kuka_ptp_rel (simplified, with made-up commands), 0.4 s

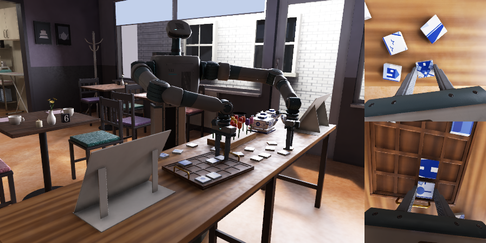R joints 81 4 -101 83 -97 78 150, 579 78 771, -1 -1 -100, -94 -35 1, 51. L joints 77 73 -99 94 85 -69 -120, 522 555 758, 0 0 -100, -61 79 0, 51. Torso joints 667. Base. Camera 1804 -591 1276, -91 33 -23, 34 94 1

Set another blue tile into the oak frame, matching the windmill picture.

R: PTP_REL {A1 1.24, A2 0.76, A3 0.61, A4 1.62, A5 0.98, A6 1.22, A7 0.48}
R: GRIP(42.2)
L: PTP_REL {A1 0.04, A2 0.11, A3 0.00, A4 0.23, A5 -0.09, A6 -0.01, A7 0.13}
L: GRIP(42.2)
